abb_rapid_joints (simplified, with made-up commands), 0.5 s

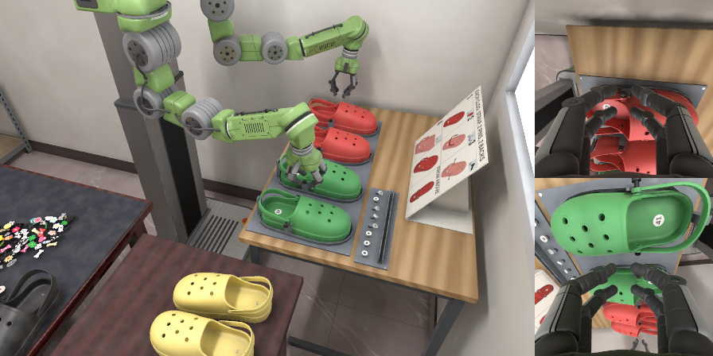R joints 11 -11 82 40 76 -145 -121, 523 -204 143, 4 29 -96, -100 9 -2, 18, tips 18 -17 146, 18 17 146, -18 18 147, -18 -18 147. L joints 26 6 68 31 62 -149 -143, 494 397 106, -12 -8 -99, 99 3 -12, 19, tips 18 18 147, 18 -17 147, -18 -18 147, -18 18 147. Torso joints 669. Base. Camera 729 -1039 898, -28 70 -66, 94 34 -3
T_ROB_R: MoveAbsJ [10.6,-10.6,82.1,40.5,76.2,-144.9,-121.0], v10, fine, tool0;
T_ROB_R: g_MoveTo 18.2;
T_ROB_R: Set_thumb [18.4,-17.0,146.3];
T_ROB_R: Set_index [18.4,17.2,146.2];
T_ROB_R: Set_middle [-18.4,17.8,146.6];
T_ROB_R: Set_ring [-18.4,-17.6,146.5];
T_ROB_L: MoveAbsJ [26.4,5.6,68.5,31.4,62.4,-149.3,-142.9], v10, fine, tool0;
T_ROB_L: g_MoveTo 18.6;
T_ROB_L: Set_thumb [18.4,17.6,146.7];
T_ROB_L: Set_index [18.4,-17.0,146.6];
T_ROB_L: Set_middle [-18.4,-17.6,146.7];
T_ROB_L: Set_ring [-18.4,17.6,146.7];
Set_torso [668.5];
Set_base [0.0,0.0,0.0];

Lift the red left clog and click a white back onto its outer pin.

T_ROB_R: MoveAbsJ [10.6,-10.6,82.0,40.4,76.2,-144.9,-121.0], v10, fine, tool0;
T_ROB_R: g_MoveTo 18.3;
T_ROB_R: Set_thumb [18.4,-17.1,146.2];
T_ROB_R: Set_index [18.4,16.5,146.4];
T_ROB_R: Set_middle [-18.4,18.5,146.5];
T_ROB_L: MoveAbsJ [25.7,1.6,74.6,35.1,63.7,-148.0,-140.7], v80, fine, tool0;
T_ROB_L: g_MoveTo 18.5;
T_ROB_L: Set_thumb [18.4,17.3,147.0];
T_ROB_L: Set_index [18.4,-17.3,146.7];
T_ROB_L: Set_middle [-18.4,-18.1,146.8];
T_ROB_L: Set_ring [-18.4,17.5,146.9];
Set_base [-0.1,0.0,0.0];
